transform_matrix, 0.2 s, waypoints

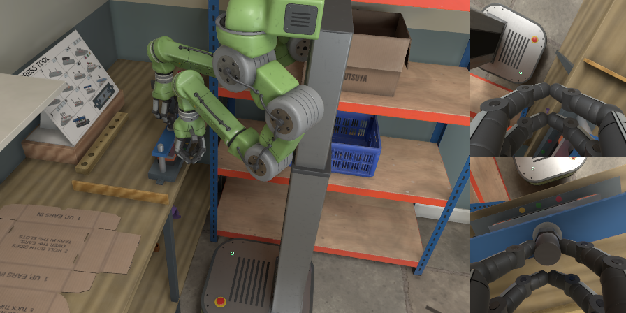R 394 -107 159, 0 0 -100, 25 97 0, 20, tips 18 -18 146, 18 18 146, -18 6 143, -18 -6 143. L 252 97 162, 0 0 -100, 91 41 0, 0, tips 18 8 145, 18 -5 146, -18 -6 146, -18 7 146. Base. Camera -54 1106 985, 13 -78 -62, -98 -19 3
right matrix: -0.968 0.250 0.001 0.394 0.250 0.968 0.003 -0.107 0.000 0.004 -1.000 0.159; gripper: 0.020; thumb: 0.018 -0.018 0.146; index: 0.018 0.018 0.146; middle: -0.018 0.006 0.143; ring: -0.018 -0.006 0.143
left matrix: -0.413 0.911 0.002 0.252 0.911 0.413 0.000 0.097 0.000 0.002 -1.000 0.162; gripper: 0.000; thumb: 0.018 0.008 0.145; index: 0.018 -0.005 0.146; middle: -0.018 -0.006 0.146; ring: -0.018 0.007 0.146
base: 0.000 0.000 0.000

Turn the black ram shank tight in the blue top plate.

right matrix: -0.386 0.922 0.003 0.382 0.922 0.386 0.001 -0.119 0.000 0.003 -1.000 0.159; gripper: 0.006; thumb: 0.018 -0.007 0.142; index: 0.018 0.002 0.140; middle: -0.018 0.000 0.140; ring: -0.018 -0.001 0.140
left matrix: -0.413 0.911 -0.003 0.252 0.911 0.413 0.005 0.097 0.006 0.000 -1.000 0.162; thumb: 0.018 0.006 0.145; index: 0.018 -0.001 0.144; middle: -0.018 -0.002 0.144; ring: -0.018 0.003 0.144
